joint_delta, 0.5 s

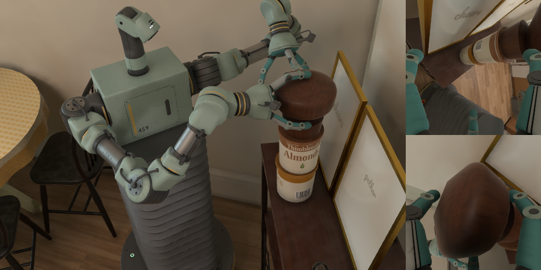R joints 83 -11 -44 90 -133 71 -11, 447 303 1345, 13 97 -22, -3 -22 -97, 128, tips 0 -73 146, 63 36 147, -62 36 147. L joints 122 102 -57 136 -104 118 -14, 273 400 1257, 68 -20 -70, 67 -20 71, 142, tips 0 95 138, 82 -48 138, -82 -47 139. Torso joints 400. Camera 1167 -249 2049, -69 27 -67, 43 90 -8

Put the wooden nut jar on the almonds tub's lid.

R495549513564513526514514t500490500i509505500m491504500 L500499501500500500501500t500500500i500500499m499500499
